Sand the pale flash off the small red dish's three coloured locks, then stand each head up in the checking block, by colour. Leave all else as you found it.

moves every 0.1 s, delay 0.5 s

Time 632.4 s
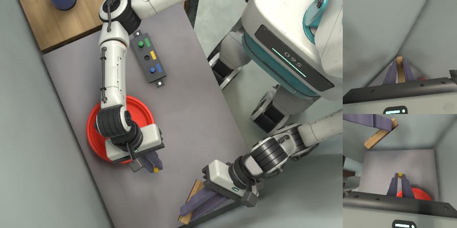C584 R496786243534586461407523471013e472761338 L515767216438556445422452540021e587797263

R516487487513514476500
R515487488512512478500
R513485491509508484500
R512485493506504490500
R508487496503502496500
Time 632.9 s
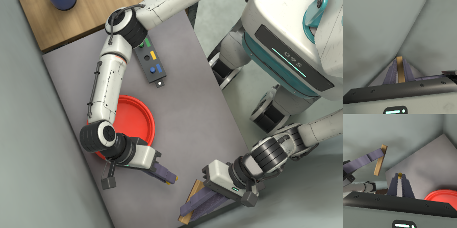C584 R505780236561570462427568510013e476762330 L515767216438556445422452540021e587797263

R505492498501501499500
R502496499
hold
hold
hold
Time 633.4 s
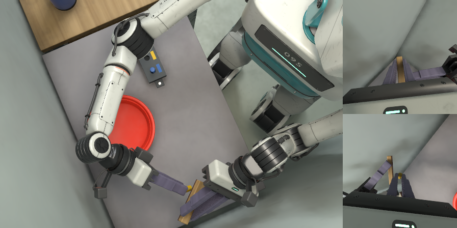C584 R513772231574556463454582534013e480762324 L515767216438556445422452540021e587797263

R500499500
R500498500
R501496500
R502495499
R502496499
R502497500501500500500
hold
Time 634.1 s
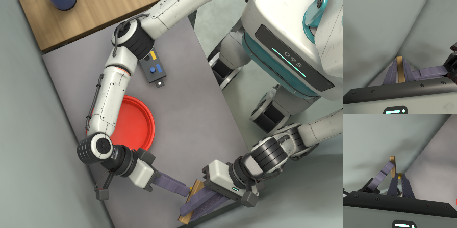C584 R514771230574556463455582534013e480762323 L515767216438556445422452540021e587797263

hold
hold
R498498494
R497499491
R502500499
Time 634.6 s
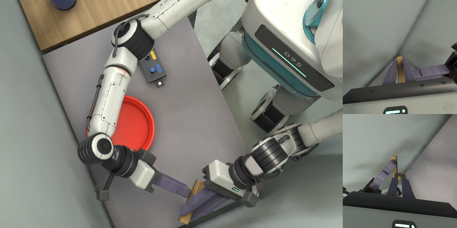C584 R514769230574557463454582535013e480761322 L515767216438556445422452540021e587797263

R506500508
R502499503
R496499493
R499500497
R506500507
